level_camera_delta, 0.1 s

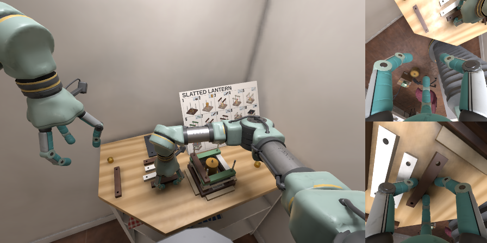R -58 586 366, 0 100 0, 33 0 -94, 41, tips 0 -28 146, 24 14 147, -25 14 147. L -255 287 269, 0 100 0, 93 0 36, 63, tips 0 40 147, 35 -20 147, -34 -20 147. Base. Camera 602, 0 61 79, 100 0 0

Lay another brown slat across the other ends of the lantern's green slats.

R500500500500500500492t500507500i495497500m507496500 L500500500500500500501t500501500i500500500m500500500 B500500500
